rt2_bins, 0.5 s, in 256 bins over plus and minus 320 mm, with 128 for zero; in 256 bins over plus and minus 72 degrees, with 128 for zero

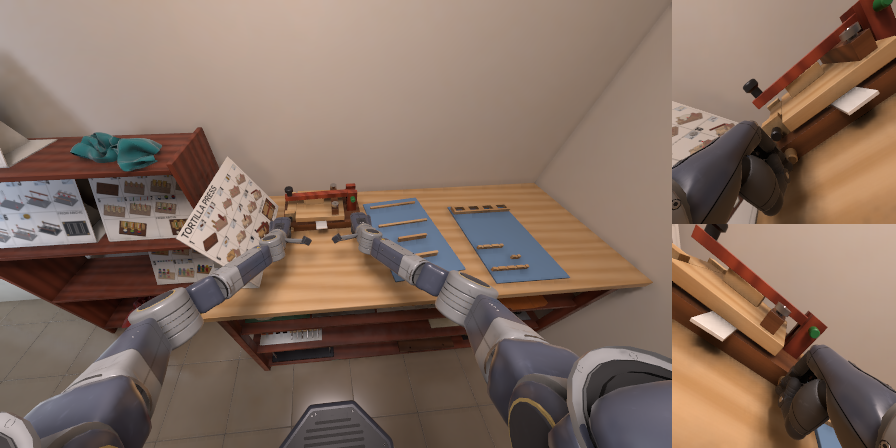R 735 -135 27, 41 1 -91, 91 0 41, 0, tips 21 44 80, 17 50 125, 6 44 75, -10 40 66, -22 38 59. L 733 131 28, 41 0 -91, -91 1 -41, 0, tips 21 -44 80, 17 -48 125, 6 -44 74, -10 -40 66, -22 -39 59. Base. Camera 109 -7 702, 70 -6 -71, -9 -100 0

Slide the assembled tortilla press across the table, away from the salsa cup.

0 133 128 128 128 127 128 255 128 128 128 128 127 128 128 128 128 128 128 128 128 128 128 133 128 128 128 128 128 255 128 128 128 128 128 128 128 128 128 128 128 128 128 128 128 128 128 128
